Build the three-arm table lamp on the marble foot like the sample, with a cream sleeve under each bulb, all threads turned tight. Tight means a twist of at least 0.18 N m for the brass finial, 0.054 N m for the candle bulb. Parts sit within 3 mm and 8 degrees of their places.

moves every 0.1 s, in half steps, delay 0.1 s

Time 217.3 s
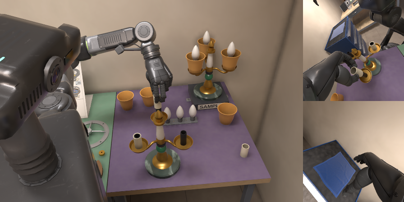C538 R577575225500600500593499537096t515488623i521606624m504606625r487607622l472604602e498573190 L494637427499600499463500593021t515471624i524436625m507435625r490458557l478459552e413599447

L502516500
L502526502
L502538500
L502548502
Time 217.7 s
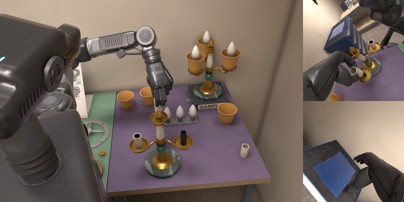C538 R577575225500600500593499537096t515488623i521606624m504606625r487607622l472604602e498573190 L494642427499600499463500593021t515471624i524436625m507435625r490458557l478459552e413600447

L502550500
L502538502
L500524500
hold
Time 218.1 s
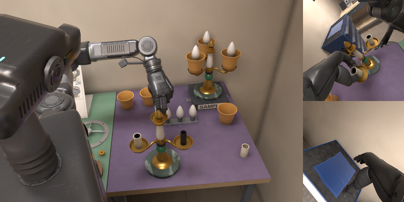C538 R577575225500600500593499537096t515488623i521606624m504606625r487607622l472604602e498573190 L494650427499600499463500593021t515471624i524436625m507435625r490458557l478459552e413601447

L500502500
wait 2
L502500502t500497500i500501500m500502500
Lt499500500i500501500m500501500
Lt500501500i500499500m500499500
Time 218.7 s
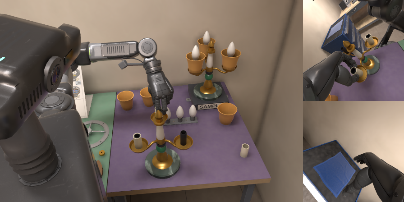C538 R577575225500600500593499537096t515488623i521606624m504606625r487607622l472604602e498573190 L494650427499600499463500593022t515472625i524435625m507435625r490458557l478459552e413601447

L500500500t500502500i500498500m500498500
Lt500502500i500497500m500497500
L500496500t500503500i500497500m500497500
L504478500t500507500i500492500m500492500r500500502l500501502
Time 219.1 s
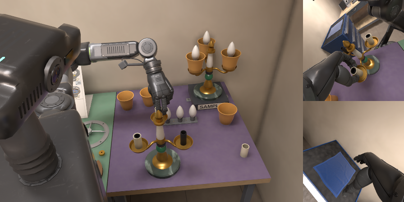C538 R577575225500600500593499537096t515488623i521606624m504606625r487607622l472604602e498573190 L494650427499600499463500593026t515474625i524433625m507432625r490458557l478459552e413601447

L512458499500498500500m500494500r500500504l500501504
L541454494500492500500r500501503l500501503
Re500502500 L574464488500488500500m500499500r500500502l501502503e563492511
L600488483500484500500r500500502l501501503
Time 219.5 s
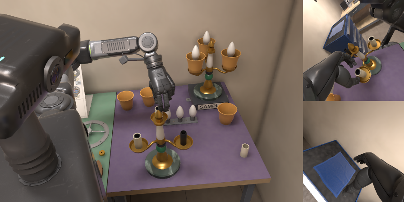C538 R577575225501600500593499537096t515488623i521606624m504606625r487607622l472604602e498573190 L499643426500600499460501592039t514480625i524426626m507426626r490459561l478460555e419600448

L609510479500480500500r500500502
L607532479500480500500r500500502
L605544481500480500500r500500502l500500502
L601552481500480500500r500500502
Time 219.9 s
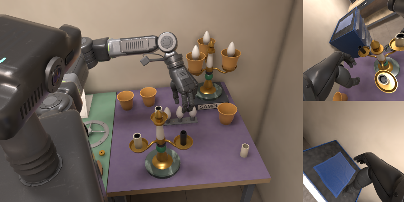C538 R577575225500600500593500537096t515488623i521606624m504606625r487607622l472604602e498573190 L520646422499600499449500586040t514481625i524426626m507426626r490459563l479461558e437601449

L601552481500480498500e581510491
L601554481502482498500r500501501
L601552481502480498500r500501501
L601552481500480498500
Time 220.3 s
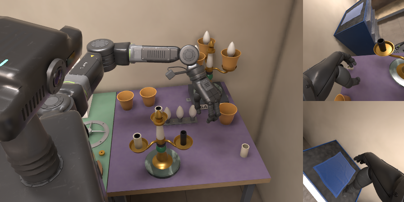C538 R577575225500600500593500537096t515488623i521606624m504606625r487607622l472604602e498573191 L541656418499600500438500579040t515481625i524426626m507426626r490459565l478461560e455603446

L600554483500480498500
L600556483500480498500
L601554481500480498500e588522453
L594556482500482498500
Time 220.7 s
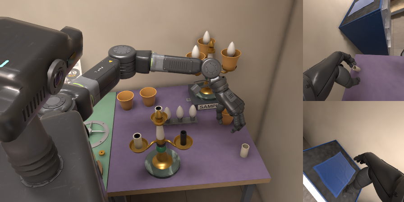C538 R577575225500600500593500537096t515488623i521606624m504606625r487607622l472604602e498573191 L561667414499600499428500569040t515481625i524426626m507426626r490460566l478461560e472608439

L582556485502484498500
L551554491502490498500
L523542496
L504526502500498498500
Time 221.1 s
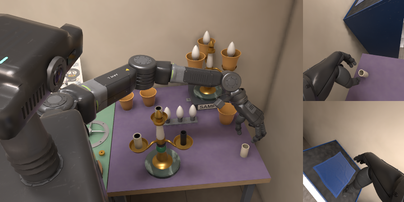C538 R578575225500600500593500537096t515488623i521606624m504606625r487607622l472604602e498573190 L576677411499600500422500563040t515481625i524426626m507426626r490460566l478461560e483614430

hold
hold
hold
hold
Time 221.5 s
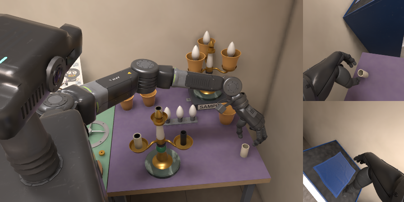C538 R577575225500600500593500537096t515488623i521606624m504606625r487607622l472604602e498573190 L576680411500600500422500562040t515481625i524426626m507426626r490460566l478461560e484615430

hold
L496498502
L494498503
hold
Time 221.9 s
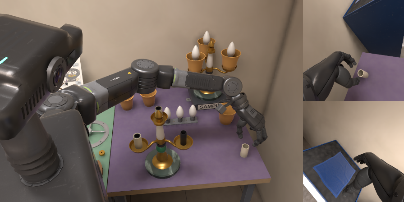C538 R577575225500600500593500537096t515488623i521606624m504606625r487607622l472604602e498573190 L576680411500600500422500562040t515481625i524426626m507426626r490460566l478461560e483615430

hold
hold
L494514497
L492530495
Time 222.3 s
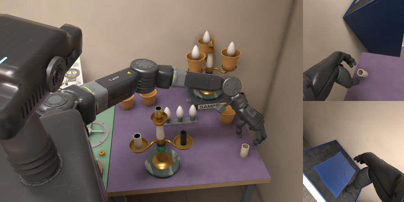C538 R577575225500600500593500537096t515488623i521606624m504606625r487607622l472604602e498573190 L575680411500600500422500562040t515481625i524426626m507426626r490460566l478461560e483615430

L492544497
L496546500
L498536502
L498522502
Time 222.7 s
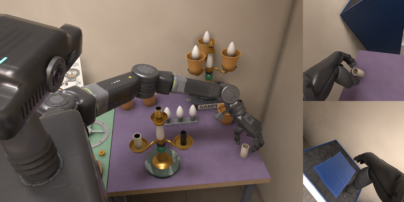C538 R577575225500600500593500537096t515488623i521606624m504606625r487607622l472604602e498573190 L575689411500600500422500562040t515481625i524426626m507426626r490460566l478461560e483620428

L498510502
hold
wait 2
Lt500494500i500506500m500506500
Lt500488500i500512500m500512500
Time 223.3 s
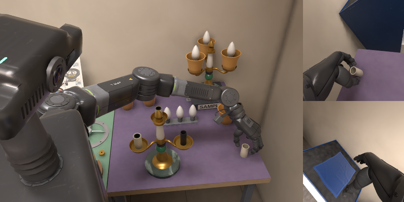C538 R577575225500600500593500537096t515488623i521606624m504606625r487607622l472604602e498573190 L575691411500600500422500562040t515481625i524426626m507426626r490460566l478461560e483621428

Lt500488500i500512500m500512500
Lt501495499i499503499m500503499r500500499l501499499
Lt501493498i499502499m499503498r500500497l501499497
hold
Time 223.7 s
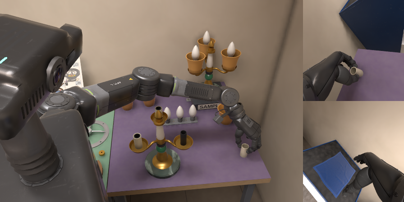C538 R577575225500600500593500537096t515488623i521606624m504606625r487607622l472604602e498573190 L575691411500600500422500562022t515472625i524435625m507435626r490460565l479461559e483621428

Lt500492498i500504499m500504499r500500497l501500497
Lr500500497
L498486500l500500498e502486504
L496464500t500496499i499503500r500499497l500500498
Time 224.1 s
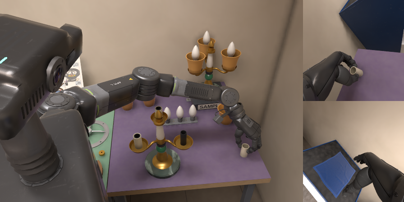C538 R577575225500600500593500537096t515488623i521606624m504606625r487607622l472604602e498573190 L575691411500600500422500562021t515471624i524435625m506435625r490460561l479461556e483620428

L484438498500498500500r500499498l500499498
L463420492500496500500r500499499l500499499
L441412488500496500500t500495499m500503499r500499500
L426410482500494500500e428436553
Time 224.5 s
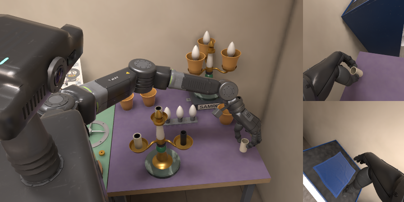C538 R578575225500600500593500537096t515488623i521606624m504606625r487607622l472604602e498573190 L571678409500600500421500561021t515471624i523436626m507435625r490459559l478460554e476611436

L418412481498494500500t500493499e427436546
L416414479498492502500i500503499r500499499
L416416479500492502500t500492498m500504499l500500499
L416414479500494502500r500499498
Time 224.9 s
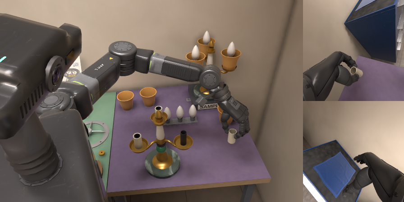C538 R577575225500600500593500537096t515488623i521606624m504606625r487607622l472604602e498573190 L554661405500600500418500557021t514471625i524436626m507435625r490458559l478459554e461599444

L416414479500494502500l500499499
L416414479498494500500t501493498
L416416479498494500500
L416418481500494502500
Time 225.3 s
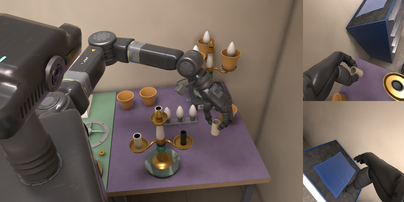C538 R577575225500600500593500537096t515488623i521606624m504606625r487607622l472604602e498573190 L538644401501600500415501553021t514471624i524436626m507435626r490457557l478459552e445594448

L410432478500492502500e429478504
L404456476500492502500
L414486479
L443510488500498502500
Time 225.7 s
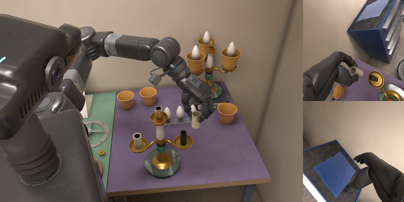C538 R577575225500600500593500537096t515488623i521606624m504606625r487607622l472604602e498573190 L519633396501600500412500548021t514471624i524436626m507435626r490457557l478459552e431592449

L472518495
hold
hold
L502500502
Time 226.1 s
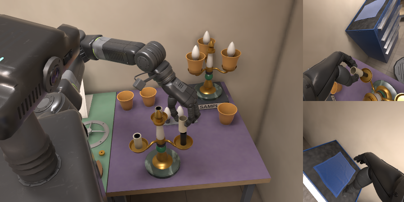C538 R577575225500600500593499537096t515488623i521606624m504606625r487607622l472604602e498573190 L514635395500600500412500548021t514471624i524436626m507435626r490457557l478459552e428593449

hold
hold
hold
L502500502
hold
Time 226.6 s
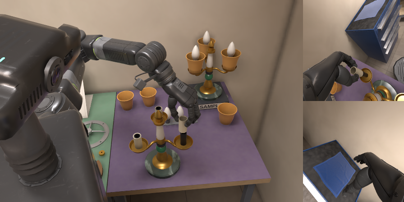C538 R577575225500600500593499537096t515488623i521606624m504606625r487607622l472604602e498573190 L514635395500600500412500548021t514471624i524436626m507435626r490457557l478459552e428593449

hold
L502500502
hold
hold
L500506500
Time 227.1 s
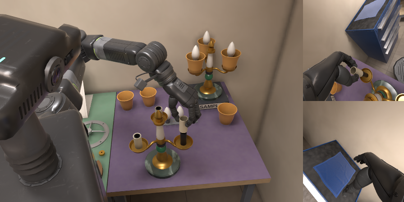C538 R577575225500600500593499537096t515488623i521606624m504606625r487607622l472604602e498573190 L514635395500600500412500548021t514471624i524436626m507435626r490457557l478459552e428593449

L498512498498498500500
L498514500
L500516502
L500526502
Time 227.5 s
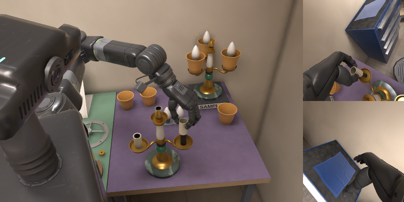C538 R577575225500600500593499537096t515488623i521606624m504606625r487607622l472604602e498573190 L514638394500600499412500547021t514471624i524436626m507435626r490457557l478459552e427594449

L500540502
L500550504
L500552504
L500538502
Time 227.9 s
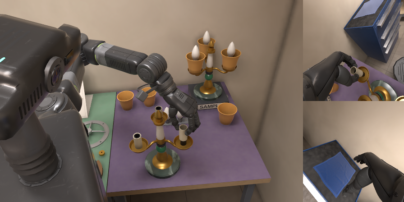C538 R577575225500600500593499537096t515488623i521606624m504606625r487607622l472604602e498573190 L514647395500600499412500547021t514471624i524436626m507435626r490457557l478459552e427596449

L500524502
L500510500
hold
hold
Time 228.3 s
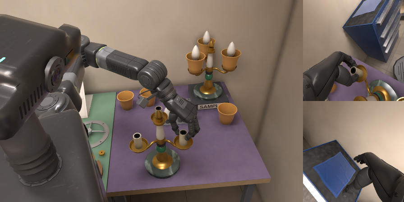C538 R577575225500600500593499537096t515488623i521606624m504606625r487607622l472604602e498573190 L514650394500600499412500547021t514471624i524436626m507435626r490457557l478459552e427597449

hold
L500500502t500497499i500502499m500502499
Lt501500500i500500501m500501500
Lt500501500i500499500m500499500
Lt500501500i500498500m500498500
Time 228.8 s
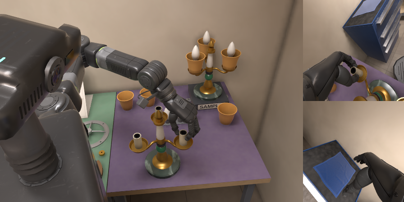C538 R577575225500600500593499537096t515488623i521606624m504606625r487607622l472604602e498573190 L514650394500600499412500547023t515472624i524435626m507434626r490457557l478459552e427597449

Lt500502500i500497500m500497500
L500496502t500503500i500497500m500497500
L502478504t500508500i500492500m500492500r500502503l500500502
L507460509500498500500t500513500i500487499m500488499r500502504l500500503
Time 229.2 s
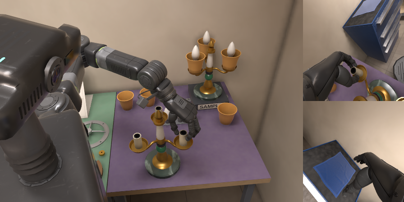C538 R577575225500600500593499537096t515488623i521606624m504606625r487607622l472604602e498573190 L514649395500600499412500547031t514476624i524431626m507430626r490458558l478459553e427597449

L527466533500488500500t500516500i500484499m500485499r500501503l501502505
L548488559500478500500t501518500i500483500m500483500r500500502l500501503e514486500
L564510579500472500500t501518500i500483500m499483500r500500502e524492501
L571524586500470500500t500516500i499487501m499484500l500500502
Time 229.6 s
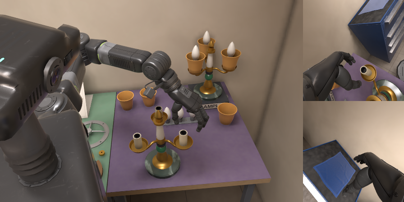C538 R577575225500600500593499537096t515488623i521606624m504606625r487607622l472604602e498573190 L522646404500600499407500536073t515497625i524409626m507409626r490459562l478460557e430595449

L571534586500468500500i499492500r500500502
L569536586500468500500i500495500m500495500r500500502
L569534586502468498500r500500502
L569534584502468498500r500500502l501501501
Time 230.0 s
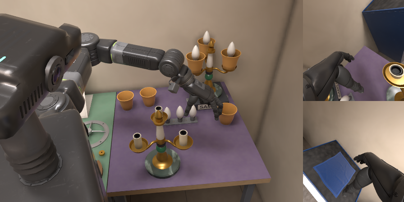C538 R577575225500600500593500537096t515488623i521606624m504606625r487607622l472604602e498573190 L536652421500600499401500515094t515507624i524399626m506399625r490459565l478460559e438597449

L569534584502468498500e553502494
L569534584500468500500
L569532584500468500500
L569534584502468500500
